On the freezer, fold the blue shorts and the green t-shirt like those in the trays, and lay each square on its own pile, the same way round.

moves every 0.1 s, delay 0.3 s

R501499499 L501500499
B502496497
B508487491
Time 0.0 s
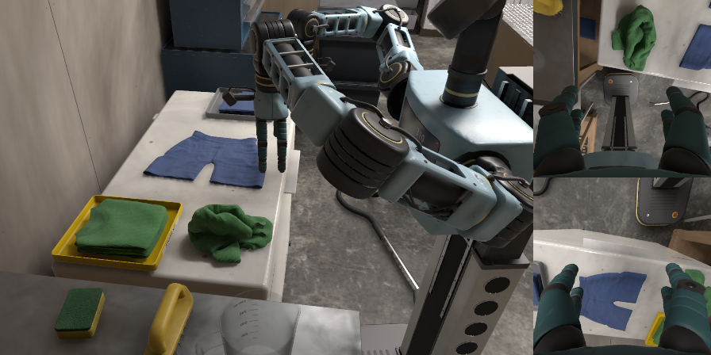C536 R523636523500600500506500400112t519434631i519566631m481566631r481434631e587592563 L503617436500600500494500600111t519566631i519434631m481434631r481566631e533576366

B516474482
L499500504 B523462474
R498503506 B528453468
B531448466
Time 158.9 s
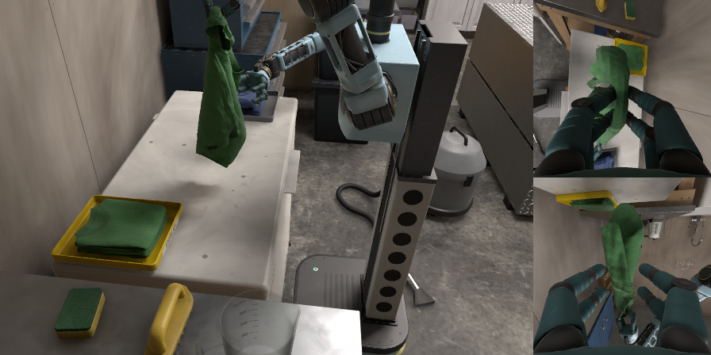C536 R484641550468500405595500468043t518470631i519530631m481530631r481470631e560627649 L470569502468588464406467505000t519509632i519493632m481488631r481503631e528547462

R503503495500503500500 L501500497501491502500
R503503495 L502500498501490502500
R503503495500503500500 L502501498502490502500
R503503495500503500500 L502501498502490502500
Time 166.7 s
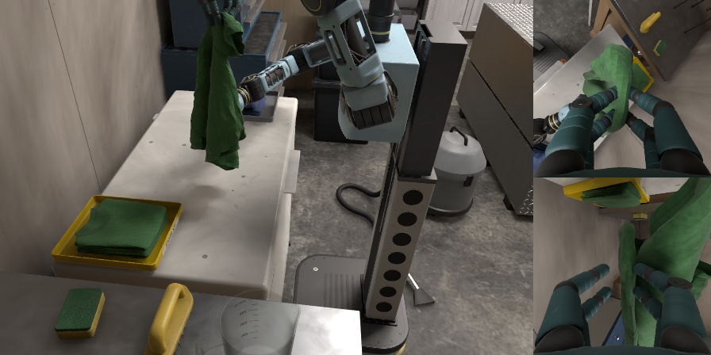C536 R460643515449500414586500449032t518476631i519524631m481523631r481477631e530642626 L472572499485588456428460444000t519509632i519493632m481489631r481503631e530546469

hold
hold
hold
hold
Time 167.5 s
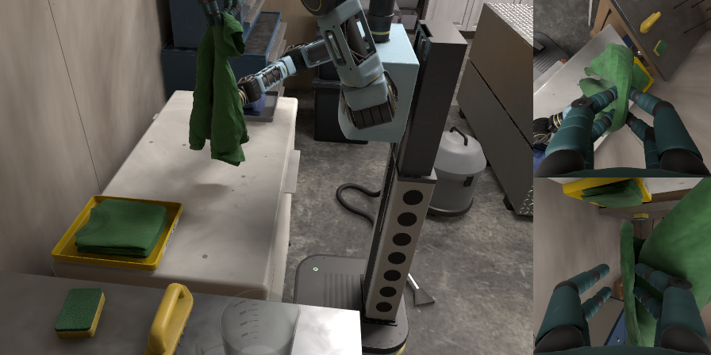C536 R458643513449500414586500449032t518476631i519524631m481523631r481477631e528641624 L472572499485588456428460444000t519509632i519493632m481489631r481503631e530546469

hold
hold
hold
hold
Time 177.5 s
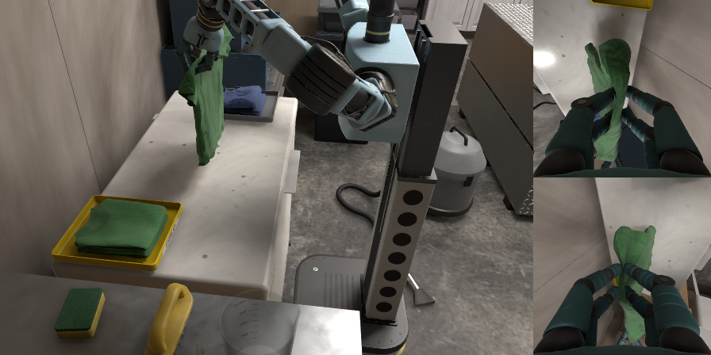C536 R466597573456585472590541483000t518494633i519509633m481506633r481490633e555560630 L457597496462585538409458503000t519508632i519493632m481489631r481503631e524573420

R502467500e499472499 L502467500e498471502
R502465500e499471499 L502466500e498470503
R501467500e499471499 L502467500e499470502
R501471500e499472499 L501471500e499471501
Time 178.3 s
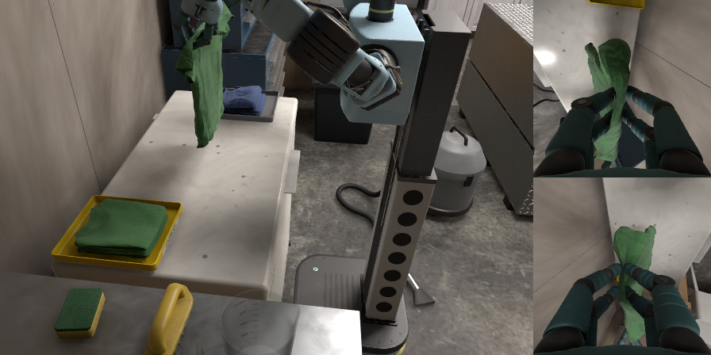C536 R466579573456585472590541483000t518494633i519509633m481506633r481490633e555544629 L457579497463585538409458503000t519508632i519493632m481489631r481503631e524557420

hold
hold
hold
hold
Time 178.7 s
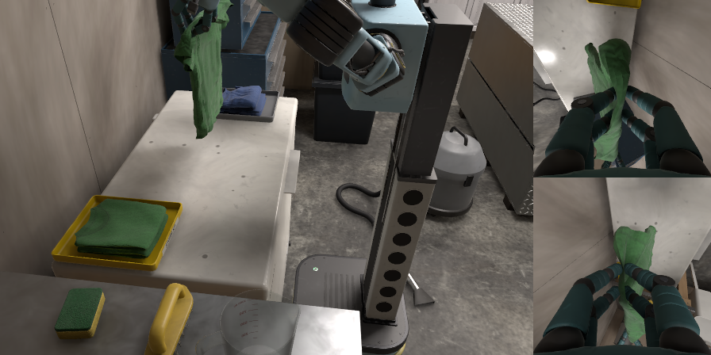C536 R466574573455585472589541483000t518494633i519509633m481506633r481490633e555538629 L457574497463585538409458503000t519508632i519493632m481489631r481503631e524552420

R502499500
hold
R500500501 L500500500
R497502501500500501500 L497502500
R493505502e491506502 L492505500500501501500
R490507503e488509503 L489507500
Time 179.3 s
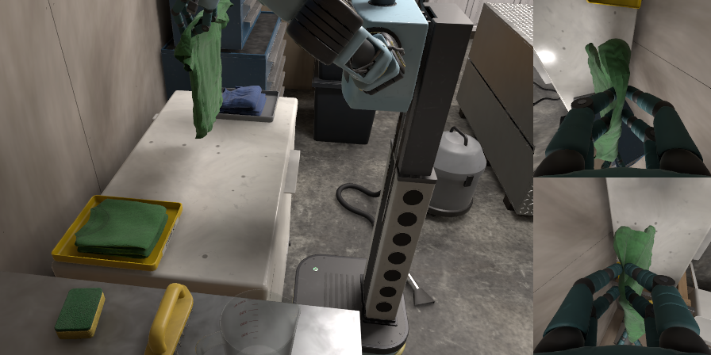C536 R466574573455585472589541483000t518494633i519509633m481506633r481490633e555537630 L457574497463585538409459503000t519508632i519493632m481489631r481503631e524551420

R487508504500499501500e486511505 L487508500500501502500
R486509504500499502500e485512505 L486509501
R485509504e484513505 L485509501500501502500
R485510503501499502500e483515505 L485510501500501502500
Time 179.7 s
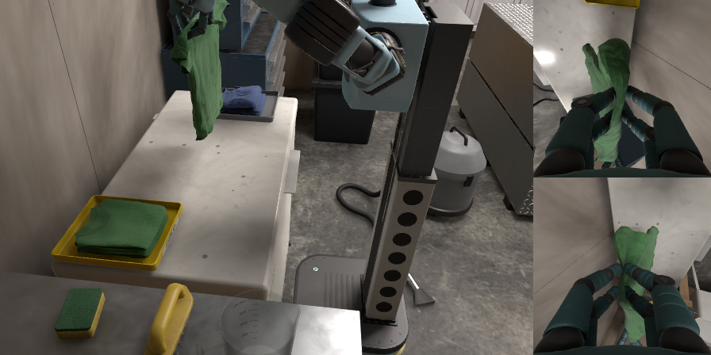C536 R463576574455585472589542483000t518494633i519509633m481506633r481490633e553539630 L454576497462585538409458504000t519508632i519493632m481489631r481503631e523552420

R484511504501499502500e483514503 L484511501500502502500
R483512504501499503500 L482512501500502502500
R482513504 L481513501499502502500
R481513504500499503500 L481513501499501502500
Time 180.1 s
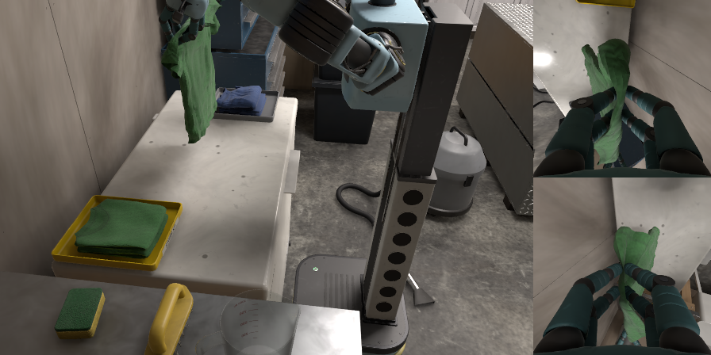C536 R457580575454584472589544485000t518494633i519509633m481506633r481490633e546544632 L448580497461584538410456505000t519508632i519493632m481489631r481503631e520553422

R481514504500499502500 L481513501500501503500
R480514504501498503500 L480514501500501503500
R480514504 L480515501500502503500
R480515504501498503500 L479515501
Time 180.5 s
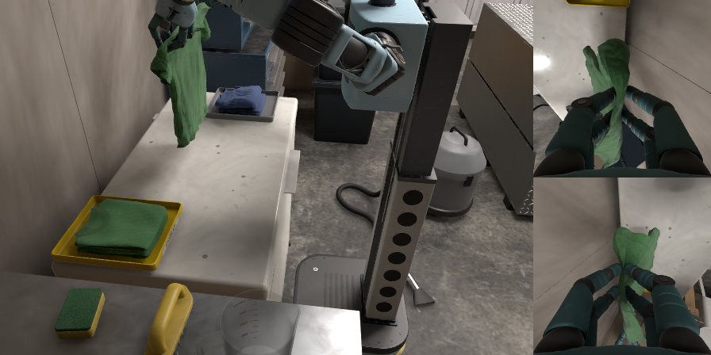C536 R450584576452583472588546486000t518494633i519509633m481506633r481490633e542546631 L441584497460583538411455507000t519508632i519493632m481489631r481503631e517554424

R480515504 L479515502500502503500
R480515504500499503500 L479515502
R480515504 L480515502500501503500
R480515504501499503500 L480515502500501503500
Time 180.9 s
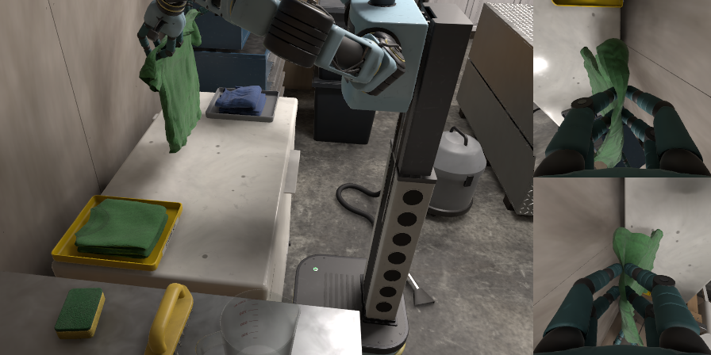C536 R444589577451582472587548488000t518494633i519509633m481506633r481490633e539548630 L435589497459583539412453508000t519508632i519493632m481489631r481503631e514555425

R480515503 L481515502
R481515503501499502500 L481515502
R481515503500500502500 L481515503500500502500
R482514503500500503500 L482515503500500503500e489504512
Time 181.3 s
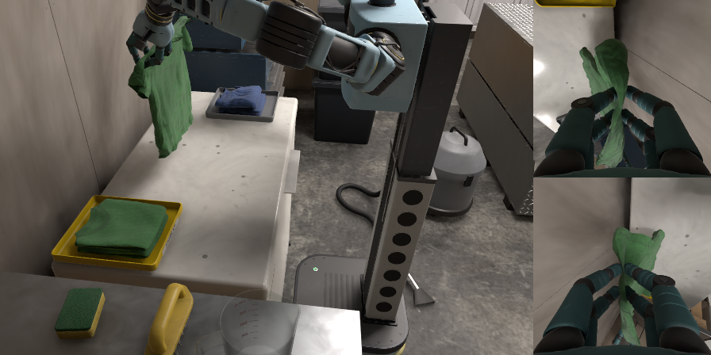C536 R437594578449581471586550489000t518494633i519509633m481506633r481490633e534551629 L427594498458581540414450510000t519508632i519493632m481489631r481503631e511558428

R483514503 L483514503
R484514502 L484513502
R485513503500500502500 L485512502500500502500
R485512502 L485512502500500502500
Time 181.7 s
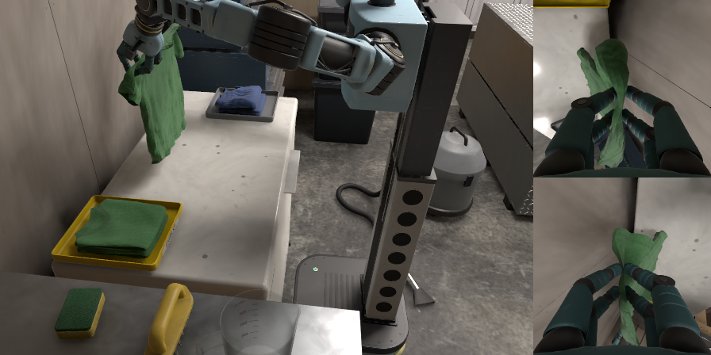C536 R429600579448580471585552490000t518494633i519509633m481506633r481490633e529554626 L420600499456581540415449510000t519508632i519493632m481489630r481503631e506560432

R486511502501500502500 L486511502
R488510502 L488511502500500502500
R489510502501501502500 L489510501
R491509501500501502500 L490509500
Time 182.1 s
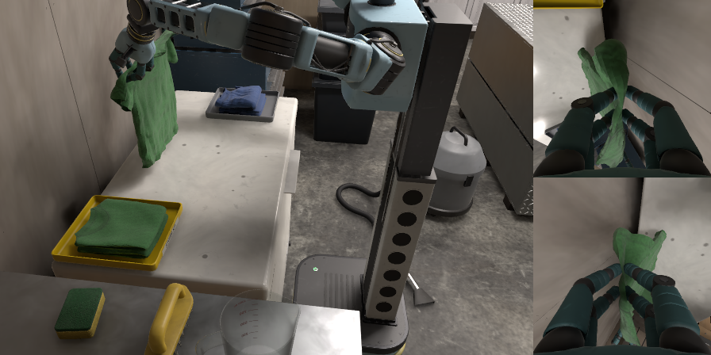C536 R424604580447580471584553490000t518494633i519509633m481506633r481490633e526556625 L415604500455580540416448510000t519508632i519493632m481489630r481503631e504561435

R493507501 L493506501
L497504501501500501500
hold
hold
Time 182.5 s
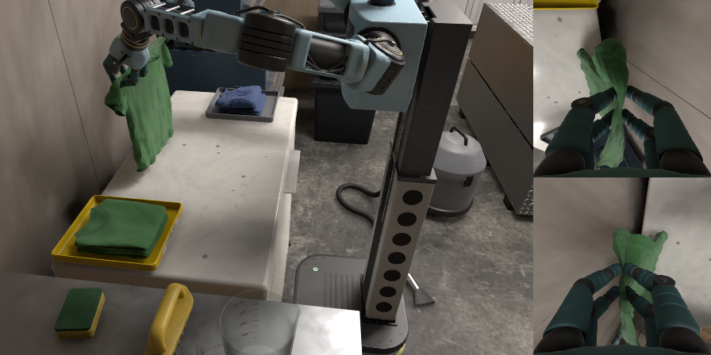C536 R420607580445579472583554489000t518494633i519509633m481506633r481490633e522559622 L410607500454580540416447511000t519509632i519493632m481489630r481503631e501564438

L502499499
hold
hold
R503504500 L503503500
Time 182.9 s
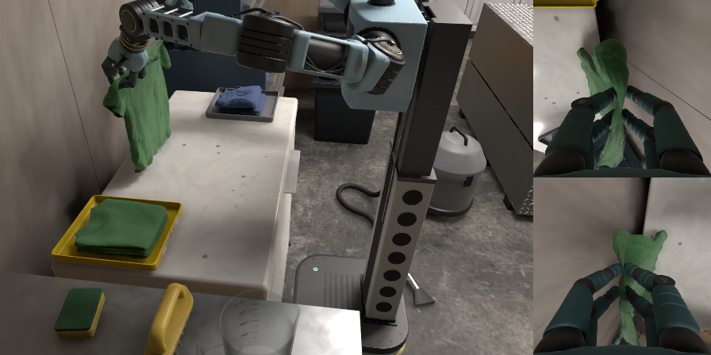C536 R419608581445579472583555489000t518494633i519509633m481506633r481490633e522560622 L410608500454579540417446510000t519509632i519493632m481489630r481503631e501564438

R505508500500499500500 L505508499
R508512499 L508512499
R509513499 L509513499499499501500
R511513499 L510513498
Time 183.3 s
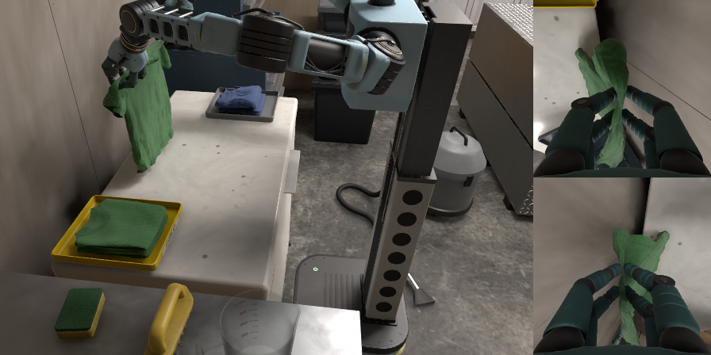C536 R420609580445579472583554490000t518494633i519509633m481506633r481490633e522560623 L410609500454579540417446510000t519509632i519493632m481489630r481503631e501565437

R512513499e503499503 L512513498
R514513498 L514513498
R516513498 L516513498
R519513498 L518512497
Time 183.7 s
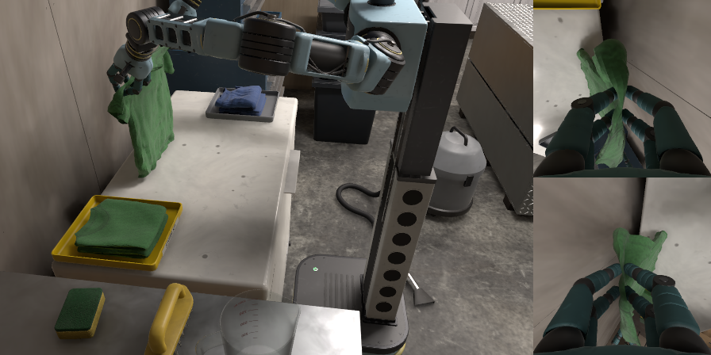C536 R422614580445579472583555490000t518494633i519509633m481506633r481490633e524560624 L413614500453579539417445510000t519509632i519493632m481489630r481503631e502565435

R521513498e508505512 L521512497
R522512497e509506513 L523512497
R524512497e509509514 L524512497
R525512497e510508514 L525513497
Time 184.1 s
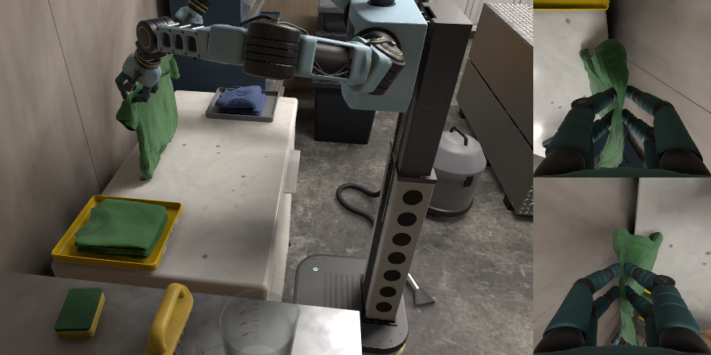C536 R427618579445579472583555490000t518494633i519509633m481506633r481490633e526559627 L418618499452579539417445510000t519509632i519493632m481489630r481503631e505566431

R526513496e510508513 L525513497
R525514497e510509513 L526514497
R525515497e509512513 L526514496
R525515497 L526515497e508508487
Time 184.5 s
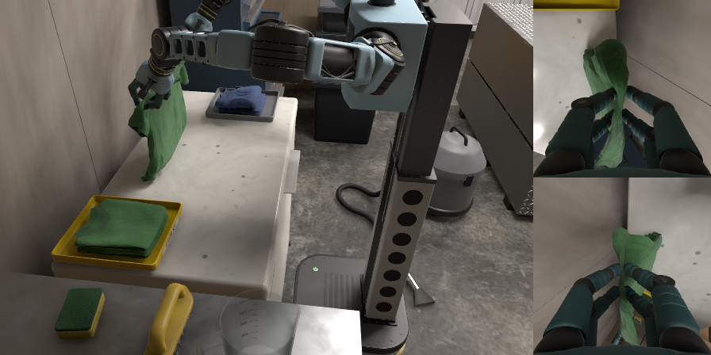C536 R434622579445579472583555490000t518494633i519509633m481506633r481490633e529561631 L424622498452579539417445510000t519509632i519493632m481489630r481503631e507566427

R526516496e509512512 L525516496
R525516496e510512512 L525517496
R525517496e509513511 L525517496e508512487
R525517497 L526518497e508516487
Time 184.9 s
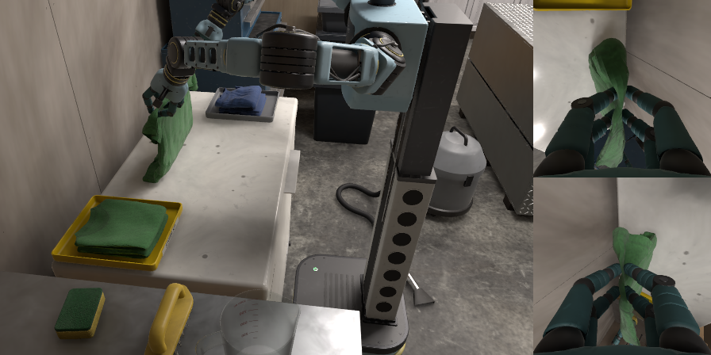C536 R442627578445579472583555490000t518494633i519509633m481506633r481490633e533564636 L432627498452579539417445510000t519509632i519493632m481489630r481503631e511566423

R526518497 L526517497
R526518497e509516510 L526518497
R526518497 L525517497
R525518497 L525518497
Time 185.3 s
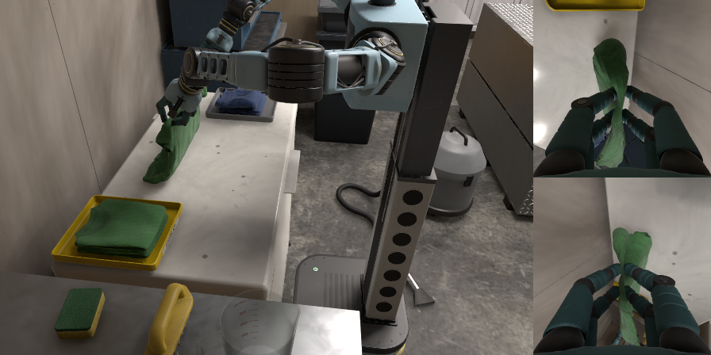C536 R450632577445579472583555490000t518494633i519509633m481506633r481490633e536568639 L440633497452579539417445510000t519509632i519493632m481489630r481503631e514570418

R524518497 L525518497
R524518497 L524518496e509516490
R524518496 L524518496
R524518497 L523518496
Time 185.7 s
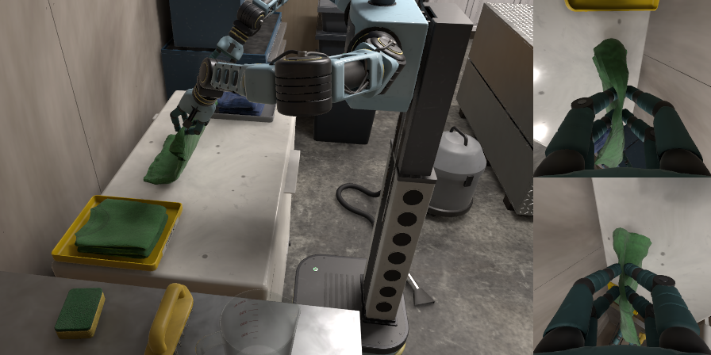C536 R459639576445579472583555490000t518494633i519509633m481506633r481490633e540573644 L449639496452579539417445510000t519509632i519493632m481489630r481503631e518575414

R523518497e509517507 L523518497
R523518498 L523518498
R522518497500500501500 L523518498
R521518497 L521517498
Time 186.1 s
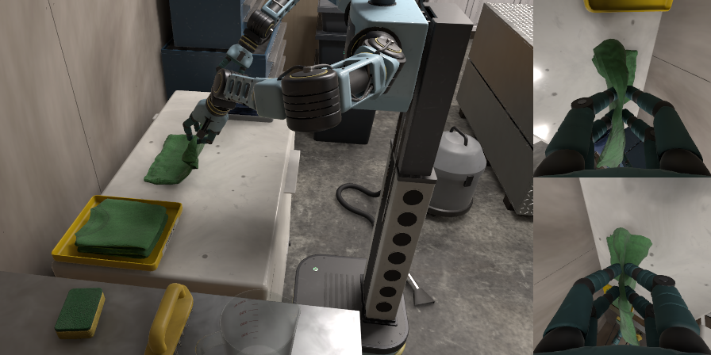C536 R466645575445579472583555490000t518494633i519509633m481506633r481491633e543577646 L457645494452579539417445510000t519509632i519493632m481489630r481503631e521579411

R520517497 L521517497e508515494
R520517497 L520517497e508514493
R519516498 L519516497500501501500e508511495
R519516498 L518516497
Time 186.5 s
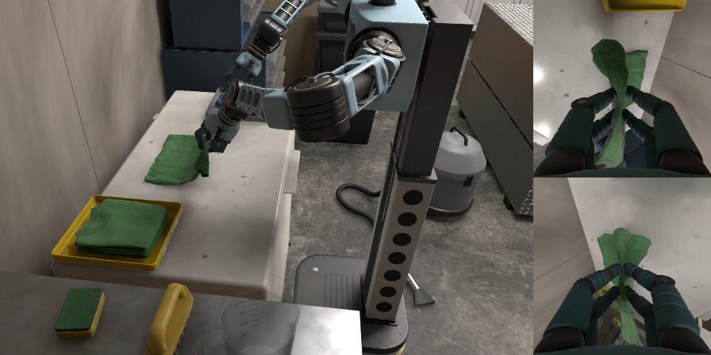C536 R472651574444578472583555490000t518494633i519509633m481506633r481491633e545581647 L463651494452579539417445510000t519509632i519493632m481489630r481503631e523582409

R518515498e507513503 L518515498e504503498
R517514498e505509502 L517515498e506507497
R515513498e505512501 L515513498e507509497
R514513498e504510501 L515513498
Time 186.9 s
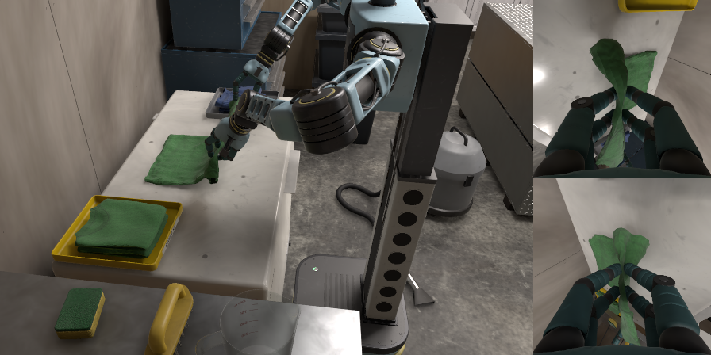C536 R478656574444578472583555490000t518494633i519509633m481506633r481491633e548584648 L469656493452578540417444510000t519509632i519493632m481489630r481503631e526586407

R513512498500499501500 L514512498
R513511499 L513511498
R511509499 L511509498
R508506499 L508506499
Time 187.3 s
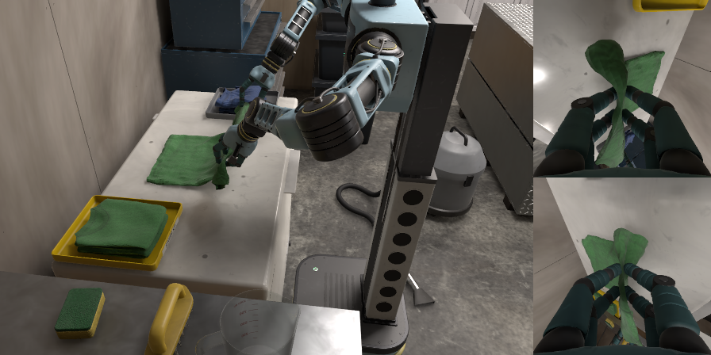C536 R483661573444578472583555490000t518494633i519509633m481506633r481491633e550588649 L473661493452578540417444510000t519509632i519493632m481489630r481503631e528588406

hold
R503501500
hold
hold
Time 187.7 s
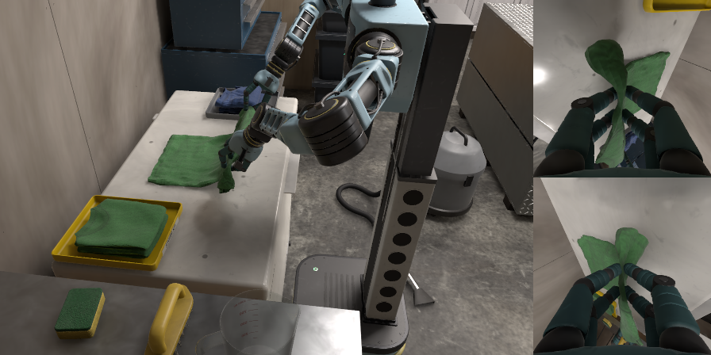C536 R486664573444578471582556491000t518494633i519509633m481506633r481491633e551590649 L476664492452578540418444510000t519509632i519493632m481489630r481503631e529590406

R501500500
L501500500500500501500
hold
hold
hold
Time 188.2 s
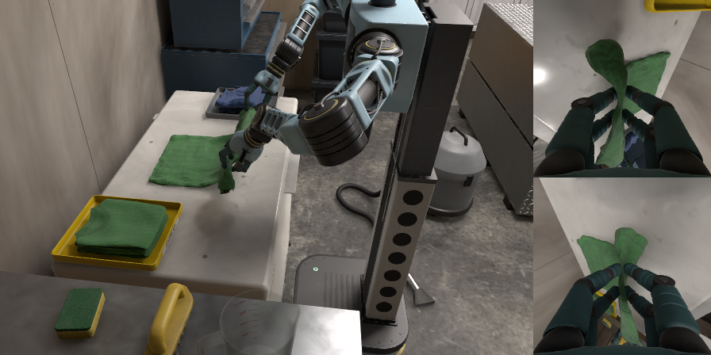C536 R486664573444578471582556491000t518494633i519509633m481506633r481491633e551590649 L477664492452578540417444510000t519509632i519493632m481489630r481503631e529590406

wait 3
R504502500 L504502499
R507505499501501501500 L507505499
R510509499 L511508498501500501500
R513511499e505511500 L513511498
R515512498e507513501 L515512498e508509498
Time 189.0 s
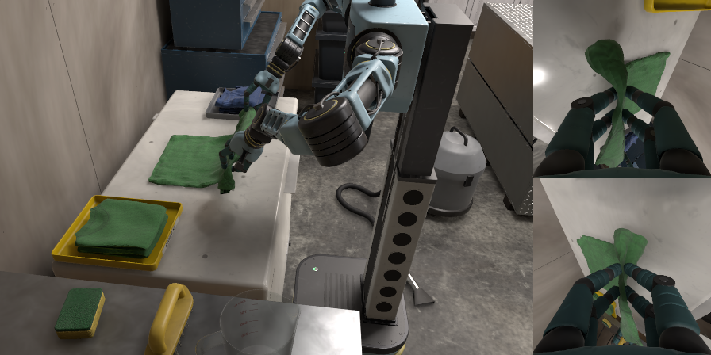C536 R486664572444578471582556491000t518494633i519509633m481506633r481491633e551590649 L477664492452578540418444510000t519509632i519493632m481489630r481503631e529591406

R516513498e510515501 L515513498
R514512496e512521500 L514512498
R512510497500500501500e519526500 L512509499e508511498
R510508496e526533499 L511508501501500501500e512517497
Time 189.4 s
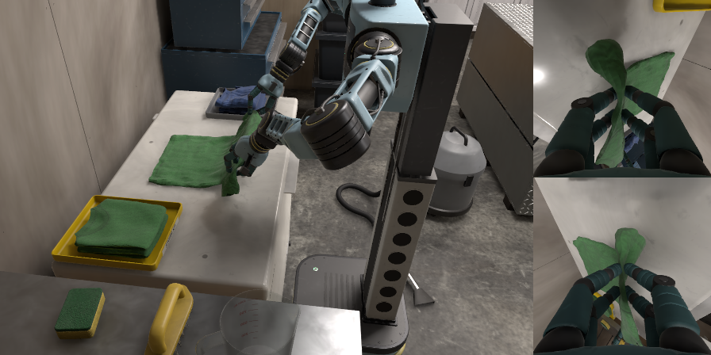C536 R490668572443578473582556490000t518494633i519509633m481506633r481491633e553595650 L481668492451577540418443510000t519509632i519493632m481489630r481503631e532593405

R509507499e533536497 L510507500e519522496
R509507499500500501500e537538494 L509507500e523525496
R509507501e540538491 L509507498e526525497
R509507500e542539486 L509507498e528526498
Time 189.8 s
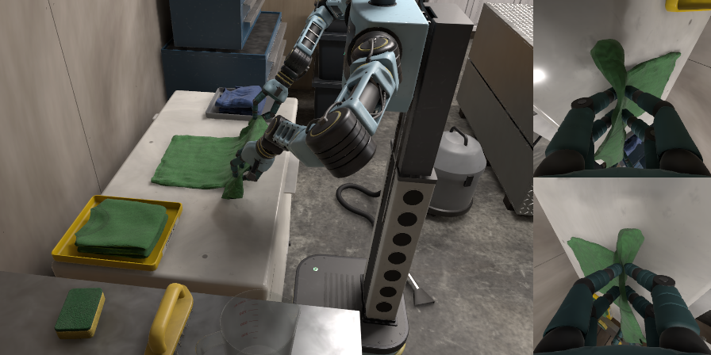C536 R493671571443577472582557490000t518494633i519509633m481506633r481491633e558601650 L484671492451577540418443510000t519509632i519493632m481489630r481503631e534596404

R509507501e544539482 L509507497e530526499
R510509501e551543473 L510509497e535529502
R513511502e562547460 L513511497e543532505
R515513501e567547448 L515513496500499501500e548533508
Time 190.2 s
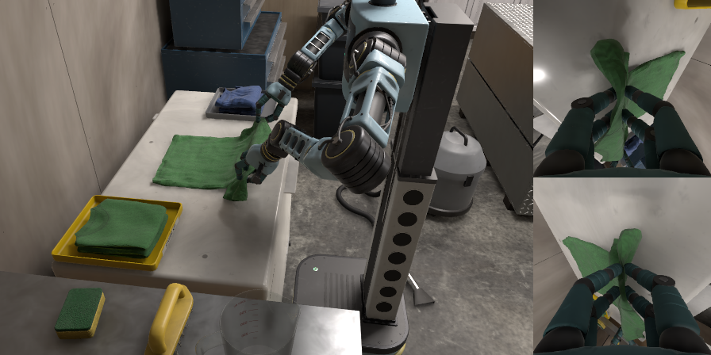C536 R496673570443577472582557491000t518494633i519509633m481506633r481491633e569614647 L487673492451577541419443510000t519509632i519493632m481489630r481503631e541604403

R517514502e566541440 L515513495e550531511
R516513502e557531440 L514512495e546526512
R514512501e545521445 L512511496e540520513
R510509501501501500500e531512459 L509508497e529514510
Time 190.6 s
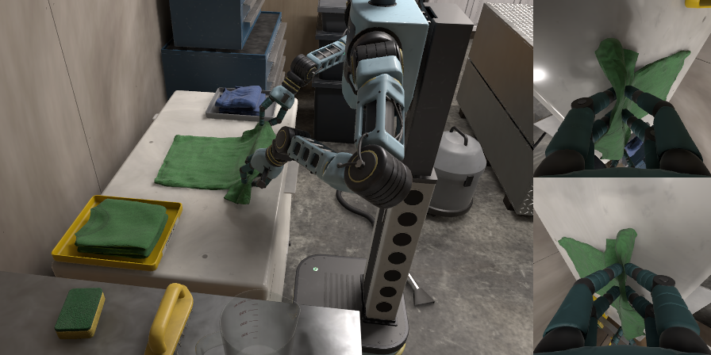C536 R500677570443577471581557491000t518494633i519509633m481506633r481491633e593632632 L491677492451577541419443509000t519509632i519494632m481489630r481503631e558616406

L506505499
R502502500501501500500
hold
R500500500
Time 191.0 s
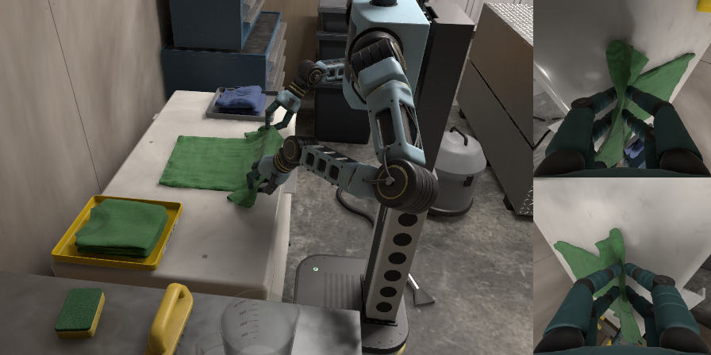C536 R504680570443577472581557490000t518494633i519509633m481506633r481491633e604636620 L494680490450576541419442509000t519509632i519494632m481489630r481503631e567621409

hold
hold
hold
L500499500
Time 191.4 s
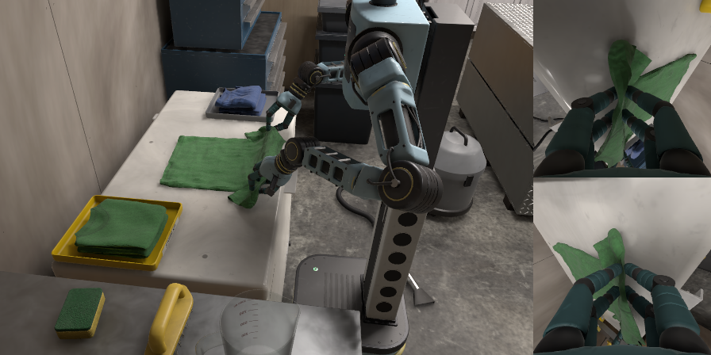C536 R504681570442577473581557490000t518493633i519509633m481506633r481491633e606637617 L495681490450576541419442509000t519509632i519494632m481489630r481503631e569622409

R500500501
L499500500
hold
L500500500
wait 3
R501499500t500529480i500459468m500458466r500542467 L501500500499500500500t499472482i500540468m500536474r500463469
R501499500499499501500t500515489i500474483m500475482r500526483 Lt499486491i500524484m500522487r500480485
Rt500493497i500501496m500503496r500499496 L501499501t499506498i500497496m500499498r500507497
R501499500499499500500t500483499i500516499m500518498r500485498 L502499501499500499500t499516500i500482499m500486501r500521500
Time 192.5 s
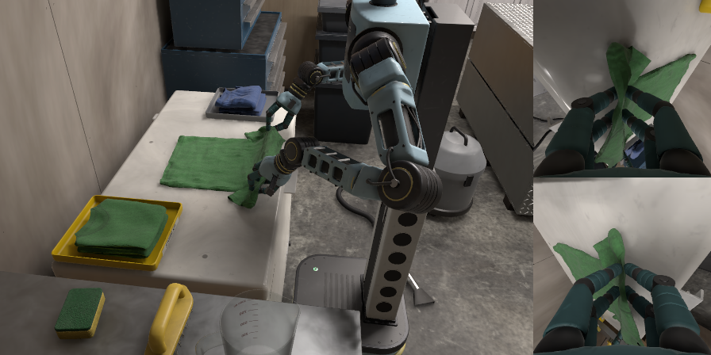C536 R504681571442577473581557490000t518493633i519509633m481506633r481491633e605637617 L495681490450577540419442509000t519509632i519493632m481489630r481503631e569622410

R503499500500500497500t500481500i500519500m500521499r500482499 L503499500500500497500t500518500i500479499m500483501r500523500
R506499500500501494500i500518501m500519500 L506499499500500494500i500481501m500484502r500520501
R508498500499501491500t500494500i500508500m500509500r500492500 L507498498499500491500t500505500i500491500m500493500r500509500
R510498500498500489500t501500500i500502500m500502500r500498500 L509497497498500489500i500498500m500498500r500502500
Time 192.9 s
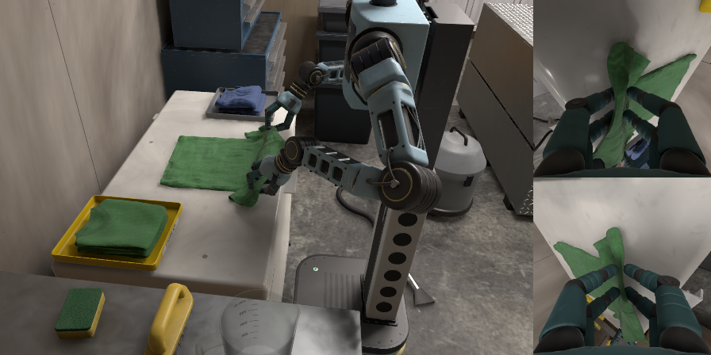C536 R504681571442577472581558490014t518484631i519514630m481513631r481486630e606637618 L495681490450577540419443510014t518517631i519487630m481485630r481513630e569622410

R509496500498499487500t500501500 L509496497498500487500t500498500
R509495500498499486500t500501500 L509496497497501486500t500499500
R508494501499500485500r500501500 L508494497496500485500
R508494502500501484500 L507494496495500484500
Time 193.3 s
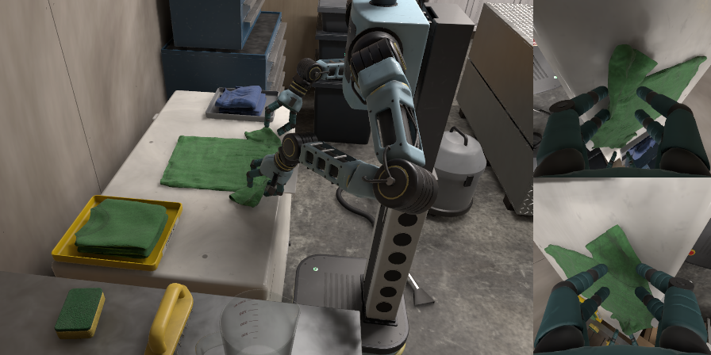C536 R507680570450582472586549489035t519474631i519526631m481526631r481474631e604637618 L498680490458582539413451510036t518526631i519474631m481474631r481526631e566621408

R507492503501501482500 L506492496494499483500
R507491503502501481500 L505490495494499483500
R505489504502501482500 L504488496493499483500
R503487505503501483500e462508505 L502486496493499484500
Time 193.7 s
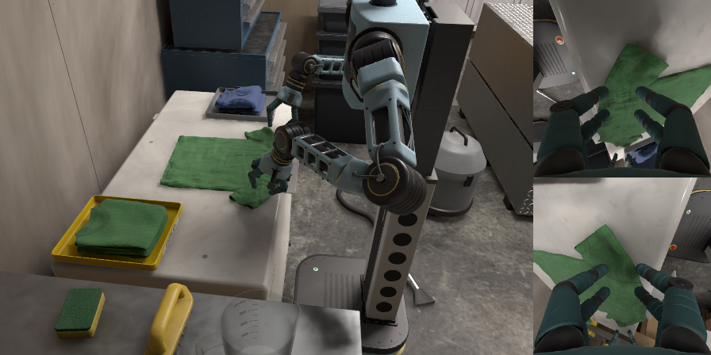C536 R510679571464589471593534489035t519475631i519525631m481525631r481475631e599639620 L500679488473589536406467511034t519525631i519475631m481474631r481526631e561620408

R499483506504501485500e457503511 L498483495492499487500
R495479507506500487500e453498515 L494479495491500489500
R491476508506500489500e450494516 L490476495491500491500
R489474508507500490500e449492514 L487474496491500492500
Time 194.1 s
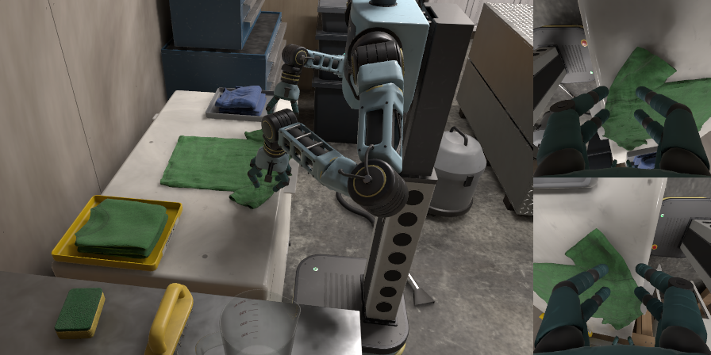C536 R512675572484596475598513488034t519475631i519525631m481525631r481475631e585643621 L502675487491596527401488512034t519525631i519475631m481474631r481526631e552624410

R487474508507500490500e450490512 L485475497491500493500
R487474507507500491500e452488510 L485475498491500494500e465503516
R486477506507500494500e458485509 L485478499492500497500e465495511
R486480505507500498500e464484510 L485480499492500500500e468489506
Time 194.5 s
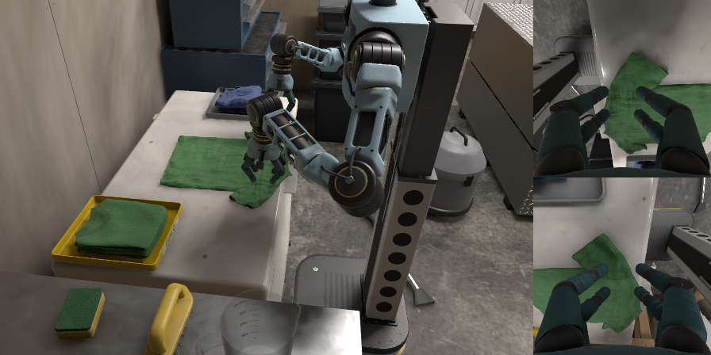C536 R509668575495598481599503489034t519475631i519525631m481525631r481475631e573642625 L499668485500598519401498512034t519525631i519475631m481474631r481526631e545627414

R486482505507500500500e469482510 L486482500493500502500e471486505
R486484504506500501500e472482509 L486483500493500502500e474486505
R486485504506500501500e474482507 L486485500494500502500e477488506
R486487503505500501500e476484505 L485487501495500502500e479491507
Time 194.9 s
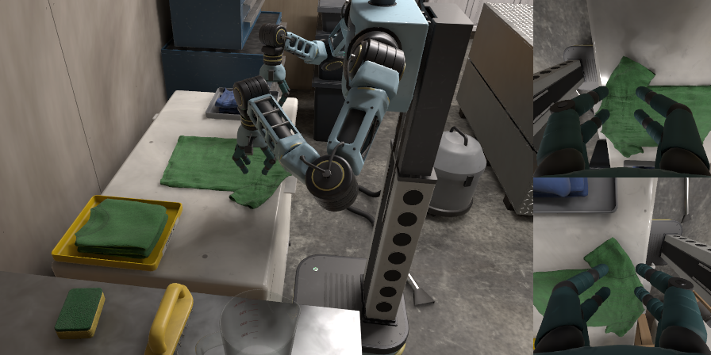C536 R504661577501599490599498489034t519475631i519525631m481525631r481475631e558637627 L493661484504599510401502512034t519525631i519475631m481474631r481526631e534626418

R487489503505500501500e479485504 L487489501495500502500e482492507
R489491502504500500500e482486503 L488491501496500502500e485493506
R493494502503500500500 L493494501
hold
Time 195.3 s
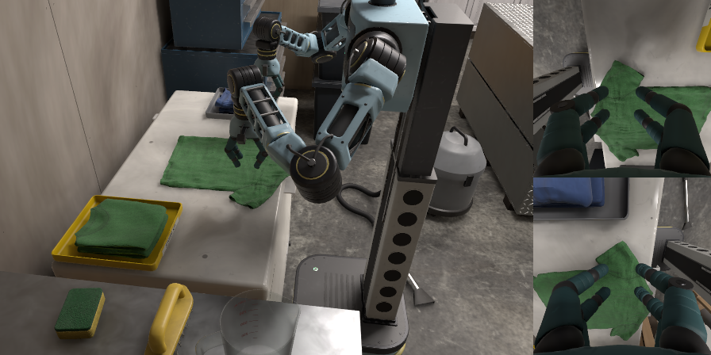C536 R499656578500600497599500489034t519475631i519525631m481525631r481475631e549632630 L488656484502600503401501512034t519525631i519475631m481474631r481526631e526622419

hold
R501499500 L501499500
hold
hold
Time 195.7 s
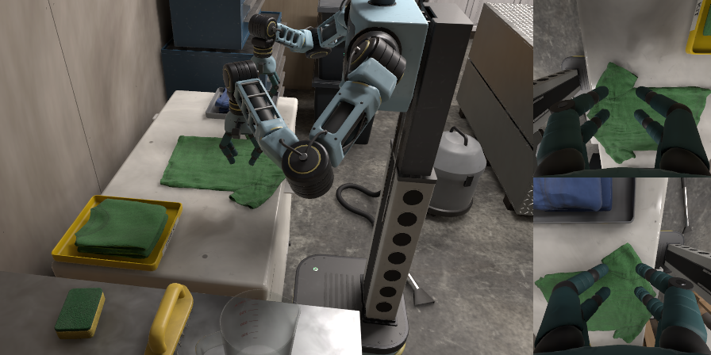C536 R497654579500600500599500489034t519475631i519525631m481525631r481475631e545628631 L485654484500600500401500512034t519525631i519475631m481474631r481526631e522620421

hold
hold
R501500499
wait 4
R501499498 B500499500
R501499496 B500497500
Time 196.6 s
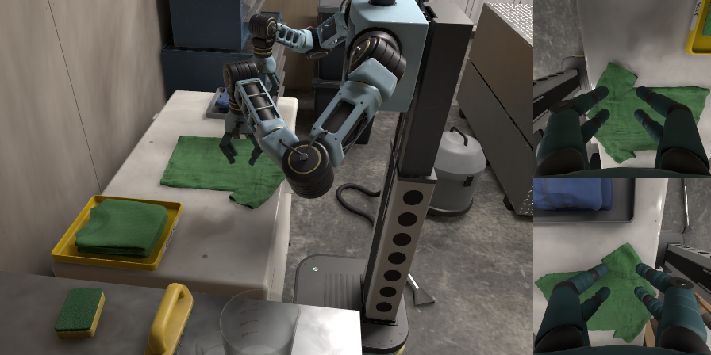C536 R497654578500600500599500489034t519475631i519525631m481525631r481475631e545628630 L485654484500600500401500512034t519525631i519475631m481474631r481526631e522620421

R500500493 B500494500
R500500491e493499497 B500491500
R499500489e490498496 B500489500
R499499487e489498495 B500487500
R499500485e488500492 B500486500
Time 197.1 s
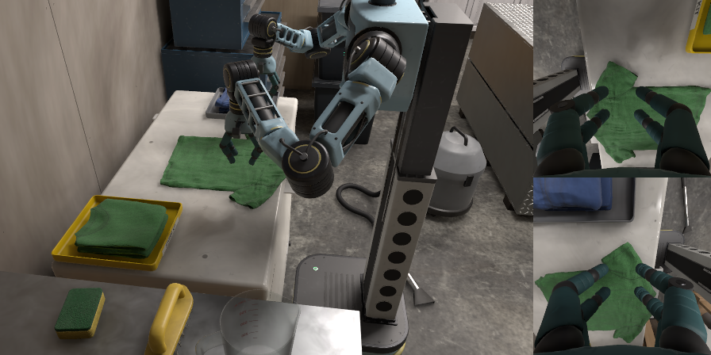C536 R497654578500600500599500489034t519475631i519525631m481525631r481475631e544628631 L486654486500600500401500512034t519525631i519475631m481474631r481526631e523620423

R499499482e487500491 B500485500
R499500481e487500490 B500485500
R498499481e487500489 B500484500
R498500481e487500489 B500484500
